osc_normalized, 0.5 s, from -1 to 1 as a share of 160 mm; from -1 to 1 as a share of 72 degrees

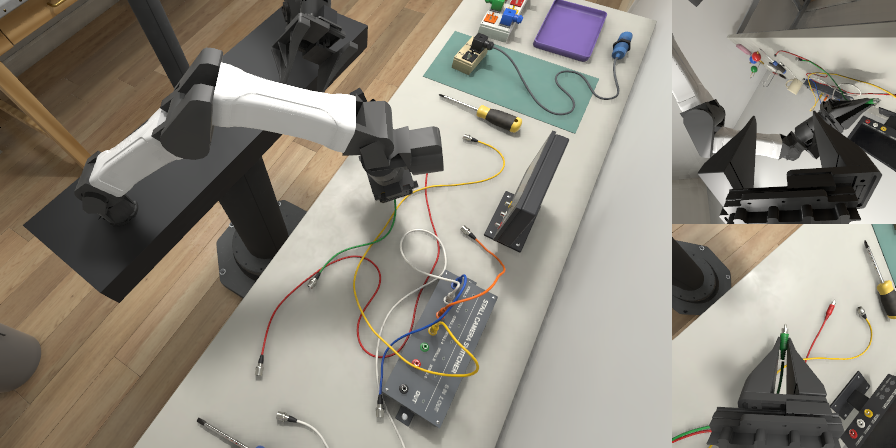R 433 89 875, -7 46 -89, 68 67 30, 10. L 251 65 982, 53 -79 -31, 53 60 -60, 75. Camera 653 -348 1511, -30 36 -88, 81 58 -4

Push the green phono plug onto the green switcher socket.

[0.623, -0.499, 0.150, -0.136, -0.428, 0.131, 1.00, 0.000, 0.000, 0.000, 0.000, 0.000, 0.000, -1.00]
